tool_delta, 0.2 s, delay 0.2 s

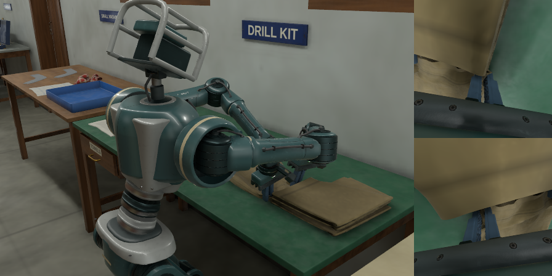R 294 700 1368, -27 96 6, -77 -17 -62, 8. L 182 702 1282, 2 96 26, -82 17 -55, 7. Base. Camera 1519, -1 35 94, 100 4 0

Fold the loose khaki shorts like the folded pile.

R502501504500500500499 L501498503500500500501 B500500500
